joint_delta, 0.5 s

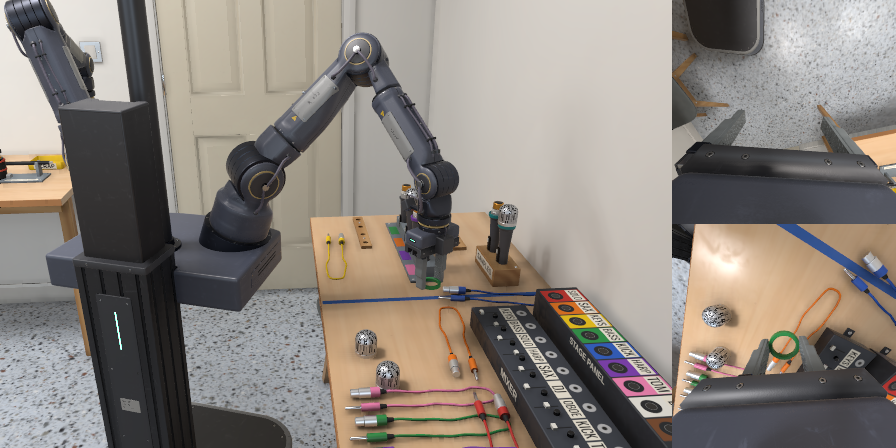R joints 49 29 -62 104 42 48 1, 26 -602 140, 0 0 -100, 77 -64 0, 42. L joints 24 3 -5 105 -19 63 -22, 337 427 288, 0 0 -100, 0 100 0, 110. Torso joints 536. Base. Camera -1109 -692 734, 89 23 -38, 25 -97 0

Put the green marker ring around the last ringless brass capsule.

R222465420536397485660489 L500500500500501500499500 B500500500
